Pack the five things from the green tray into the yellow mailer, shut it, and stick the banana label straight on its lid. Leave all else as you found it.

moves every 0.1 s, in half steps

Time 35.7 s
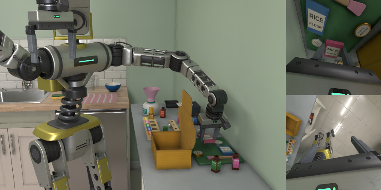C515 R437525447500600500436500423110e367487448 L568622539495594534401500484051e540544579

L495414542500518500500
L490412551500522500500
L480416553501526502500
L474414549501526502500
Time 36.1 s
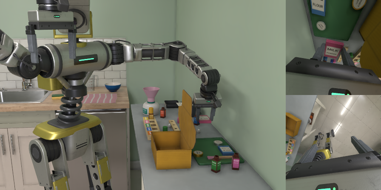C515 R437525447500600500436500423110e366486447 L565603550501594534400500502051e540534594

L461416544501526502500
L448422540503526501500
L436430529503526501500
L424436517500528500500
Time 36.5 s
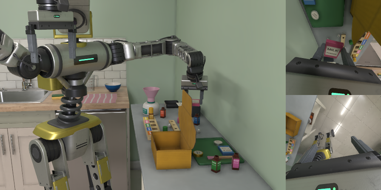C515 R437525447500600500436500423110e366486447 L553587558508594533402500522051e535529609

L414448504501528502500
L408462492501528502500e495480503
L406482477503532501500
L406500464501536502500
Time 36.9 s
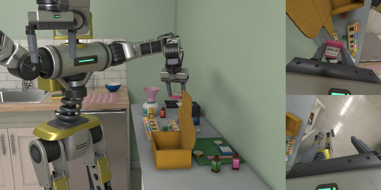C515 R437525447500600500436500423110e367486448 L534580555516594531410501544051e534525611

L416522451501540502500
L428544440501544502500
L444562436501546502500
L461572434498548501500e517516413
